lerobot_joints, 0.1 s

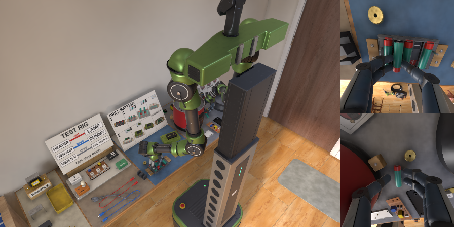R joints 40 6 66 44 -90 65, 416 -382 50, 5 11 -99, -38 -92 -12, 25, tips 0 -22 145, 12 21 146, -12 20 146. L joints 30 -18 89 32 -95 56, 270 267 37, -5 0 -100, -1 -100 0, 15, tips 0 16 145, 12 -16 147, -12 -16 147. Torso joints 814. Base. Camera -552 834 1409, 57 -48 -67, -66 -75 -2
{"right_j1.pos": 40.1, "right_j2.pos": 6.0, "right_j3.pos": 65.6, "right_j4.pos": 44.2, "right_j5.pos": -89.7, "right_j6.pos": 64.6, "right_grip.pos": 20, "right_thumb_x.pos": 0.0, "right_thumb_y.pos": -22.1, "right_thumb_z.pos": 145.5, "right_index_x.pos": 11.5, "right_index_y.pos": 20.6, "right_index_z.pos": 146.4, "right_middle_x.pos": -11.5, "right_middle_y.pos": 20.5, "right_middle_z.pos": 146.3, "left_j1.pos": 30.1, "left_j2.pos": -17.8, "left_j3.pos": 88.7, "left_j4.pos": 32.3, "left_j5.pos": -95.3, "left_j6.pos": 56.4, "left_grip.pos": 12, "left_thumb_x.pos": 0.0, "left_thumb_y.pos": 15.9, "left_thumb_z.pos": 144.9, "left_index_x.pos": 11.5, "left_index_y.pos": -16.2, "left_index_z.pos": 146.9, "left_middle_x.pos": -11.5, "left_middle_y.pos": -16.0, "left_middle_z.pos": 146.5, "t1.pos": 814.5, "forward.pos": 0.0, "left.pos": 0.0, "turn_left.pos": 0.0}

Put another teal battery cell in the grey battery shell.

{"right_j1.pos": 40.1, "right_j2.pos": 6.0, "right_j3.pos": 65.6, "right_j4.pos": 44.2, "right_j5.pos": -89.8, "right_j6.pos": 64.7, "right_grip.pos": 21, "right_thumb_x.pos": 0.0, "right_thumb_y.pos": -22.3, "right_thumb_z.pos": 145.5, "right_index_x.pos": 11.5, "right_index_y.pos": 20.9, "right_index_z.pos": 146.5, "right_middle_x.pos": -11.5, "right_middle_y.pos": 20.6, "right_middle_z.pos": 146.5, "left_j1.pos": 30.1, "left_j2.pos": -17.8, "left_j3.pos": 88.7, "left_j4.pos": 32.3, "left_j5.pos": -95.3, "left_j6.pos": 56.4, "left_grip.pos": 16, "left_thumb_x.pos": 0.0, "left_thumb_y.pos": 17.9, "left_thumb_z.pos": 144.8, "left_index_x.pos": 11.5, "left_index_y.pos": -18.6, "left_index_z.pos": 146.8, "left_middle_x.pos": -11.5, "left_middle_y.pos": -18.5, "left_middle_z.pos": 146.4, "t1.pos": 814.5, "forward.pos": -0.2, "left.pos": 0.1, "turn_left.pos": 0.0}
